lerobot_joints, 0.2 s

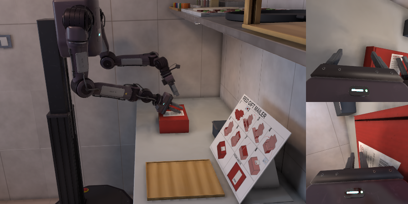R joints -5 -3 -33 78 25 -12 95, 542 -13 97, 88 11 -46, -47 1 -88, 15. L joints 8 19 -5 87 -51 -54 65, 547 212 120, 41 -19 -89, 5 -97 23, 91. Torso joints 902. Base. Camera 347 -1557 680, 3 94 -33, 100 -4 -3
{"right_j1.pos": -5.1, "right_j2.pos": -3.0, "right_j3.pos": -32.5, "right_j4.pos": 78.5, "right_j5.pos": 25.3, "right_j6.pos": -12.3, "right_j7.pos": 95.4, "right_grip.pos": 14, "left_j1.pos": 7.8, "left_j2.pos": 18.7, "left_j3.pos": -4.5, "left_j4.pos": 87.3, "left_j5.pos": -51.3, "left_j6.pos": -54.0, "left_j7.pos": 64.5, "left_grip.pos": 83, "t1.pos": 902.1, "forward.pos": 0.0, "left.pos": 0.0, "turn_left.pos": 0.0}

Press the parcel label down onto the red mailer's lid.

{"right_j1.pos": -6.9, "right_j2.pos": -2.5, "right_j3.pos": -33.1, "right_j4.pos": 81.4, "right_j5.pos": 26.1, "right_j6.pos": -13.4, "right_j7.pos": 94.4, "right_grip.pos": 15, "left_j1.pos": 7.9, "left_j2.pos": 18.7, "left_j3.pos": -4.6, "left_j4.pos": 87.1, "left_j5.pos": -51.3, "left_j6.pos": -54.0, "left_j7.pos": 64.5, "left_grip.pos": 83, "t1.pos": 902.0, "forward.pos": -0.1, "left.pos": 0.0, "turn_left.pos": 0.0}
